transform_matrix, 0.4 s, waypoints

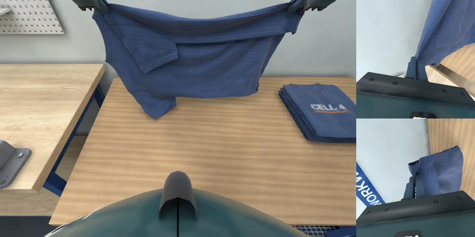R 696 -351 1231, 74 0 -67, -67 1 -74, 4. L 694 225 1233, 74 0 -67, -67 0 -74, 4. Base. Head 0 48. Camera 108 0 1371, 67 0 -74, 0 -100 0
right matrix: -0.001 -0.673 0.740 0.696 -1.000 0.005 0.004 -0.351 -0.006 -0.740 -0.673 1.231; gripper: 0.004
left matrix: -0.003 -0.667 0.745 0.694 -1.000 0.000 -0.004 0.225 0.003 -0.745 -0.667 1.233; gripper: 0.004
base: 0.000 0.000 0.000
head: -0.001 0.839

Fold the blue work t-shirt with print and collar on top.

right matrix: 0.000 -0.646 0.763 0.707 -1.000 0.005 0.004 -0.351 -0.006 -0.763 -0.646 1.241; gripper: 0.001
left matrix: -0.001 -0.641 0.767 0.704 -1.000 -0.001 -0.002 0.225 0.002 -0.767 -0.641 1.242; gripper: 0.000
